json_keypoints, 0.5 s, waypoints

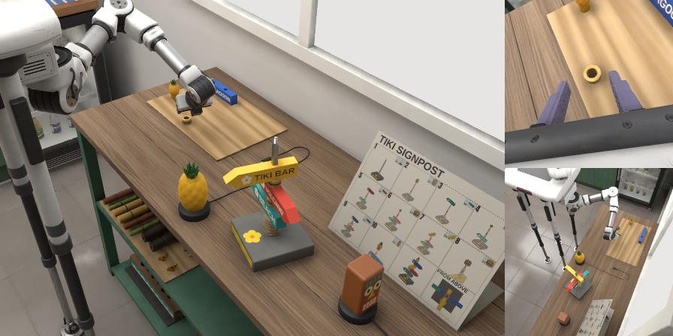R 665 36 93, 17 70 -69, 97 -25 0, 55. Base. Camera -100 -1319 1035, 48 63 -61, 80 -60 1
{"arm": {"points": [644.6, -47.9, 176.0, 629.3, 45.1, 92.9, 701.7, 26.7, 92.6]}, "base": [0.0, 0.0, 0.000]}

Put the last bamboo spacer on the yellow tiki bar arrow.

{"arm": {"points": [658.7, -24.6, 158.0, 637.0, 67.1, 74.8, 710.4, 53.8, 74.5]}, "base": [0.3, -0.6, -0.001]}
